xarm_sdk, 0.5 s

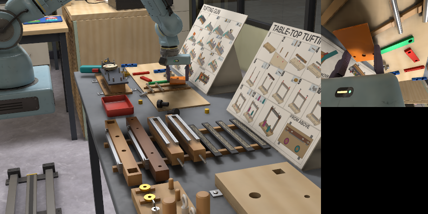R 617 133 781, -1 0 -100, -95 32 0, 57. Base. Camera 177 -1373 1218, 24 91 -33, 96 -27 -4
arm.set_servo_cartesian([617.1, 133.3, 780.9, 179.7, -0.1, -108.7])
arm.set_gripper_position(674)
base.move(0.0, 0.0, 0.0)

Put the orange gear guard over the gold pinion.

arm.set_servo_cartesian([586.5, 166.1, 828.1, 179.9, 0.1, -136.6])
arm.set_gripper_position(558)
base.move(0.0, 0.2, 0.0)
